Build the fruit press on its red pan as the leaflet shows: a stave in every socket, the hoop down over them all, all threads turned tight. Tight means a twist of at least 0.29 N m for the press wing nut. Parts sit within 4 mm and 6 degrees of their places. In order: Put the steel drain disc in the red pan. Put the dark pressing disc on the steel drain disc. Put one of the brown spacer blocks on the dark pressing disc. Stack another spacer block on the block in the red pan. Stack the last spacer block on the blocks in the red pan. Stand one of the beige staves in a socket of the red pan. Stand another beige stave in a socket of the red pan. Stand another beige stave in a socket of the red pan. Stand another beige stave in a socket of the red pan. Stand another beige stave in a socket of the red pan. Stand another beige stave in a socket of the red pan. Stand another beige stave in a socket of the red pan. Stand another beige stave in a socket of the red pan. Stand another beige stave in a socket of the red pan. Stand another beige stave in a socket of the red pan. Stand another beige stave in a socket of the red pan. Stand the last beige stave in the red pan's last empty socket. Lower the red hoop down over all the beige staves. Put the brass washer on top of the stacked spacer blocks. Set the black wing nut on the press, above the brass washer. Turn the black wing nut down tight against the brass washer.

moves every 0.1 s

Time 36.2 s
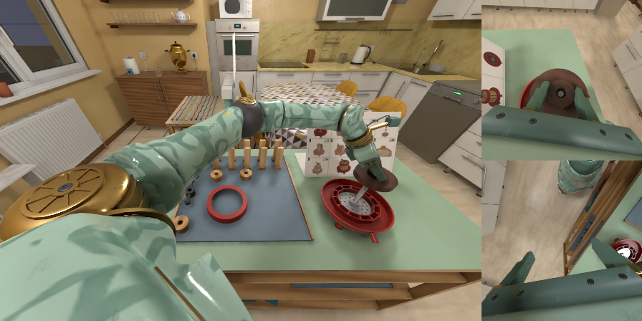C540 R604549226501600499436501577110e607515156 L610590336565571472461500408049e503542339 E550540

L499535500
L499537500
L500537500
L499536500
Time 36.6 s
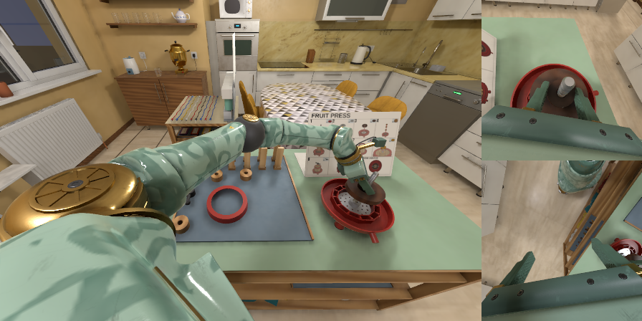C540 R604549225501600499436501577110e607515156 L610606336565570472461500408049e504552337 E550540

L499533500
L499528500
L500520500
L499512500
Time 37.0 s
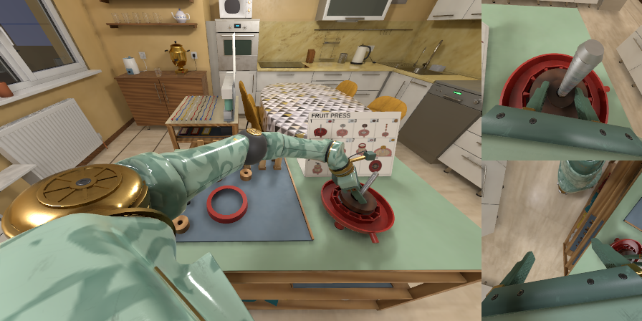C540 R604549225501600499436501577110e607515156 L610617336566570472461500408049e506559334 E550540

L499506499
hold
hold
hold
L499501499500500500525
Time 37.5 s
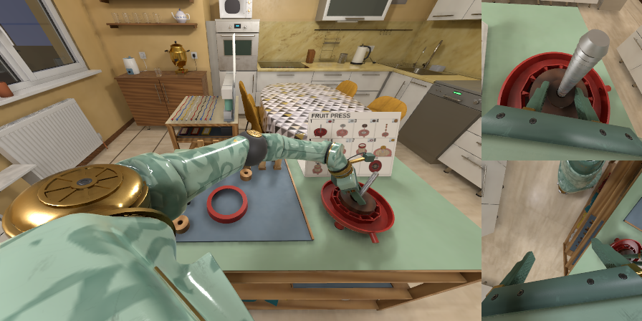C540 R604549226501600499436501577110e607516156 L610618336566570472461500408049e506560333 E550540

hold
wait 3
L500500499
hold
hold
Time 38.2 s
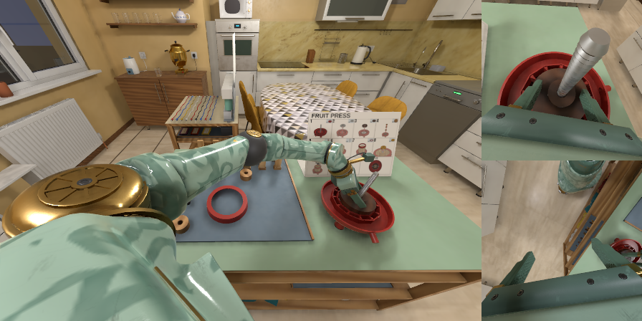C540 R604549225501600499436501577110e608516156 L610618336566570472461500408074e506560333 E550540

L500494499
L498488500
L485486504500500501500e484485514
L469489506
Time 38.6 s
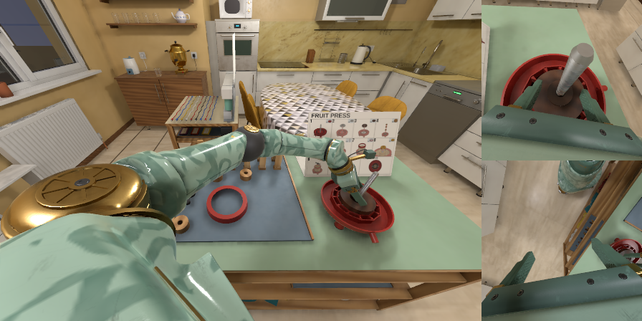C540 R604549226501600500436501577110e607516156 L607615337565571473461500408074e503557337 E550540

L457494508501500501500
L449501509501501502500
L446504508501501503500
L445504506501500503500
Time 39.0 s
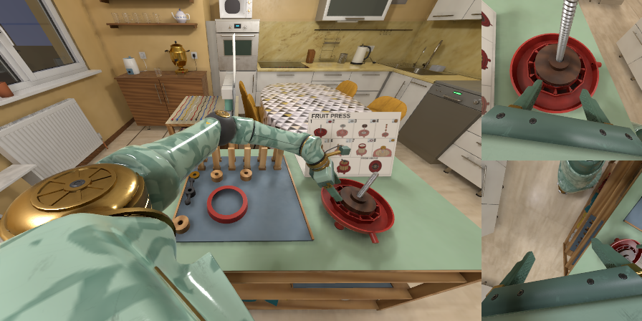C540 R604549226501600499436501577110e608516156 L587614341563573474461501408074e483552347 E550540

L445504505500500503500
L445504504500501503506
L445505502501501503500
L445504501
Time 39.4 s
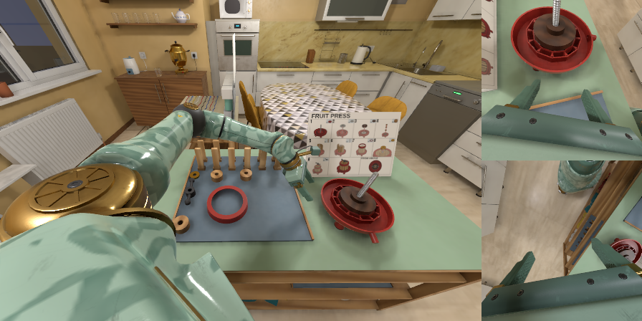C540 R604549226501600499436501577110e608516156 L563616343561575475461501408080e462549351 E550540

L444504500500500503500
L444505498500500503500
L445505497501501503500
L445505496501501503500
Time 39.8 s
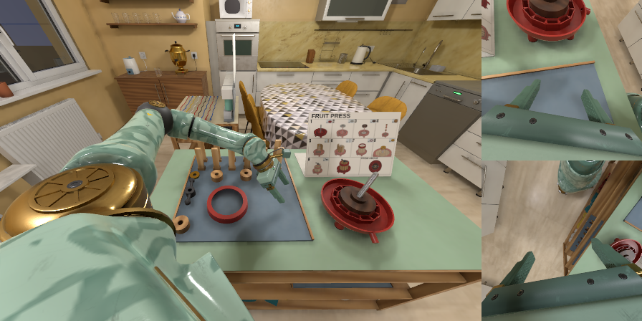C540 R604549226501600499436501577110e608516156 L539618343558578476461501408080e441547349 E550540

L445504494501501503500
L445505493500500503500
L446505491500500503500
L446505490501501503500
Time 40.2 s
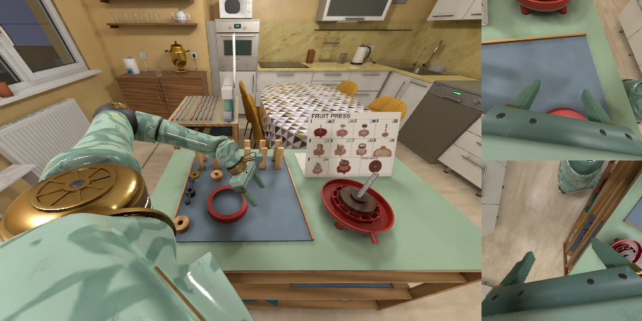C540 R604549226501600499436501577110e608516156 L516620340555580477461500408080e421545340 E550540

L446505489501501503500
Re500500499 L446505488500500503500e460495467
L446504486500500503500
L447504484501501502500
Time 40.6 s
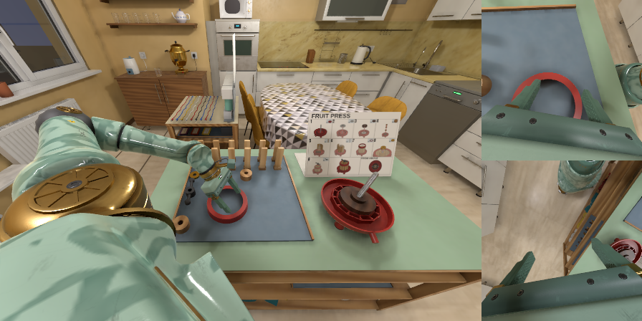C540 R604549226501600500436501577110e608516156 L492622335552583478461500408080e403543326 E550540

L447505483501501503500
L447505483501500503500
L447504482501500503500e475488456
L448504480500500503500e479489456
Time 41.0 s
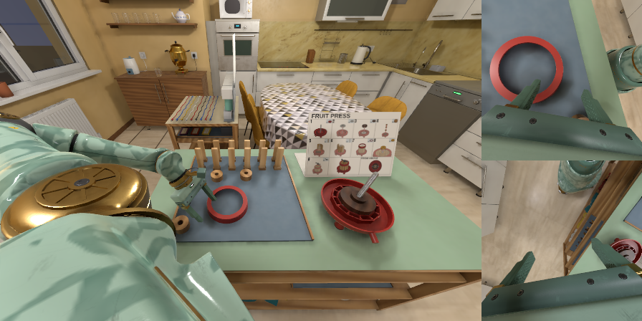C540 R604549226501600499436501577110e608516156 L469624328549585480461501408080e390538308 E550540

L453504480500501503500e485488461
L458505482
L470504487500500502500
L482502492
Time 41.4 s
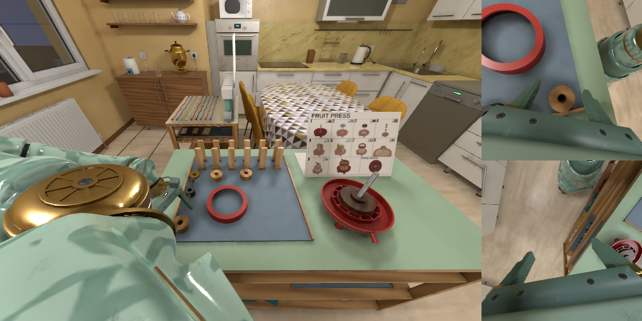C540 R604549226501600499436501577110e608515156 L452626321547586480461500408080e385532294 E550540

L491501496
hold
hold
hold
hold
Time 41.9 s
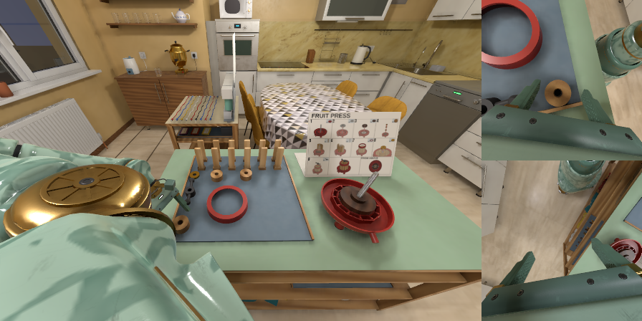C540 R604549226501600499436501577110e608515156 L450626320546586480461500408080e385532292 E550540

L499504501
L498509503
L499515503
L499518501
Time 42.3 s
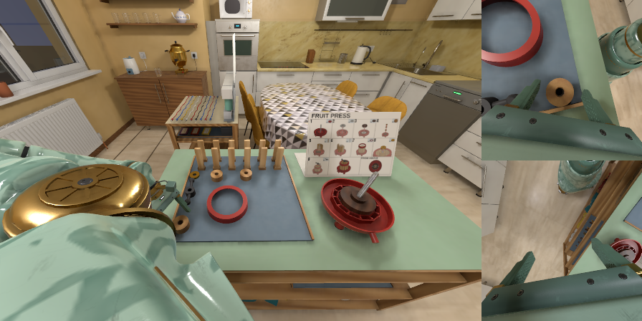C540 R604549226501600499436501577110e608515156 L450630321546586480461500408080e385534295 E550540

L499515500
L499510500
L500505500
hold
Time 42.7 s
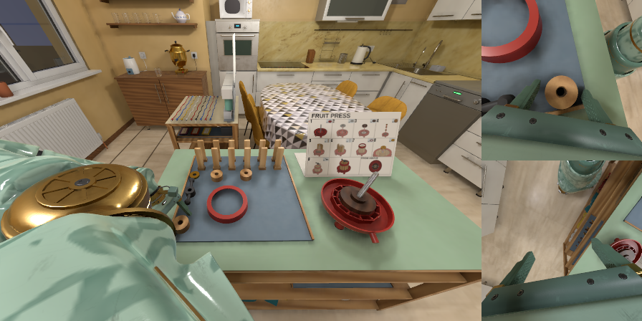C540 R604549226501600499436501577110e608515156 L449635321546586480461500408080e386536297 E550540

hold
L500500500501500500460
L499500500501500500460
L499500499500500500460e499503497
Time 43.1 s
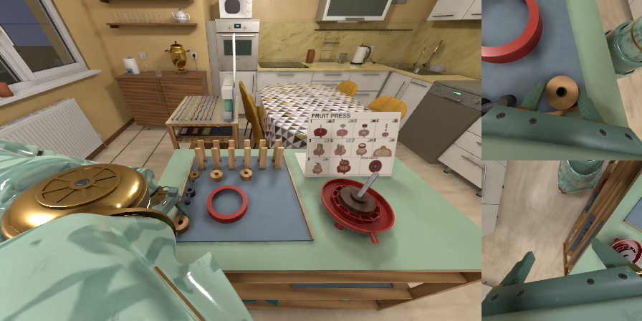C540 R604549226501600499436501577110e608515156 L449635321546587481461501408055e386536297 E550540

L500499499500500500490
L500499500500500500490
L500500500500500500490
hold
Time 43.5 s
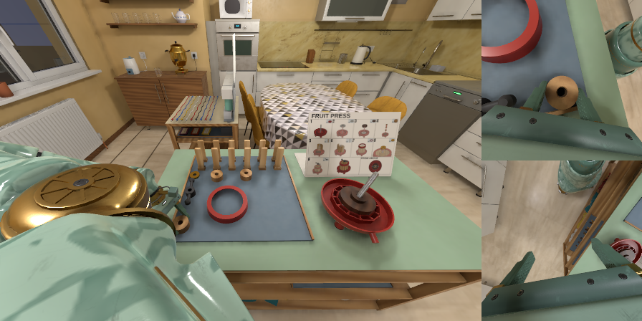C540 R604549226501600499436501577110e608516156 L449635321546587481461501408054e385537297 E550540

hold
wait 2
L500493500
L502485502
L514480509500497500500
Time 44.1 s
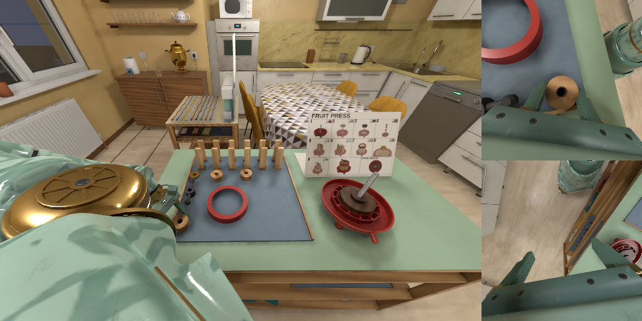C540 R604549226501600499436501577110e608516156 L450632321546587481461501408054e385535296 E550540

L528478517500494500500
L539479523500492500500e507504521
L545480525500490499500e510509526
L547481525500489499500e513509530
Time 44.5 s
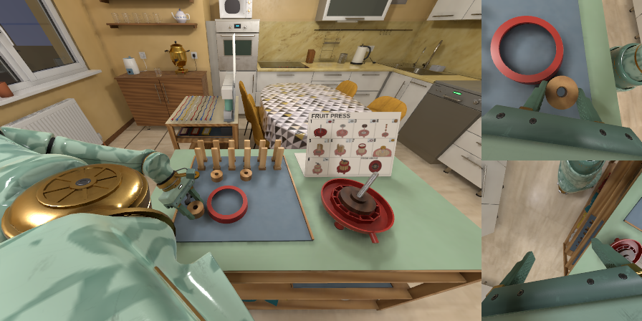C540 R604549226501600499436501577110e608516156 L465623330548587486472500404054e388536304 E550540

L548482524500489499500e516508533
L550483522501489499500e519510534
L550482520501489500500e523511535
L550482518501489500500
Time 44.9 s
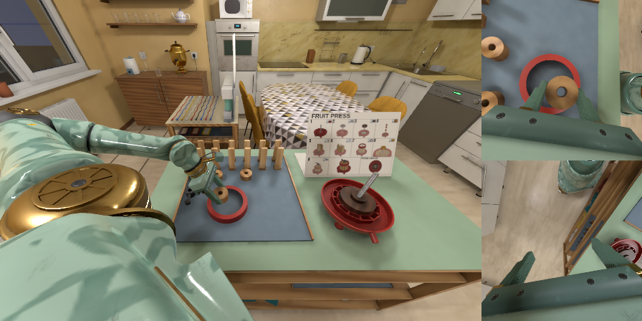C540 R604549226501600499436501577110e608516156 L487616340549587494488500401054e397540320 E550540

L550482516500489499500
L551482514500489499500
L552482512501489500500
L552482510501488500500
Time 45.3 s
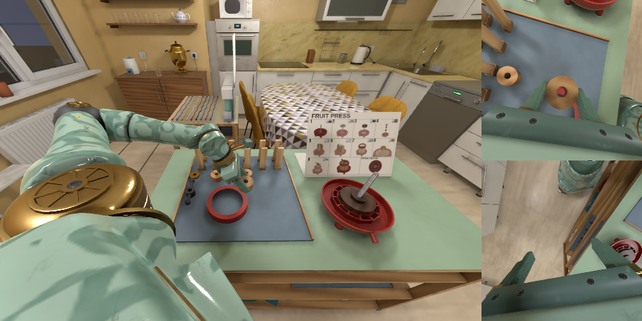C540 R604549226501600499436501577110e608516156 L510608346550587502504500400054e413543335 E550540

L552482508500488499500
L552481505500489499500
L551481503501489500500e552496523
L551482500501489500500
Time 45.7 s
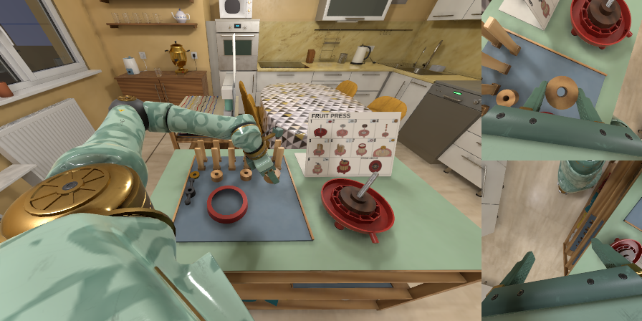C540 R604549226501600499436501577110e608515156 L533600348549587510521500402054e434543347 E550540

L552482498500489500500
L552482496500489499500
L551482494501489499500
L551482492501489500500
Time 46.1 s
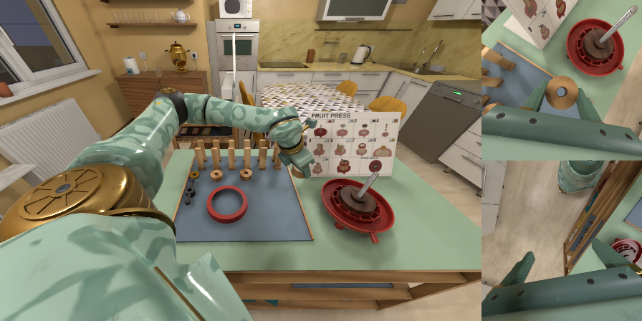C540 R604549226501600499436501577110e607515156 L555593346546587519537500407054e459540351 E550540

L550482490500490500500
L550482488500490500500
L549483487501490499500
L545484486501490499500e551487482
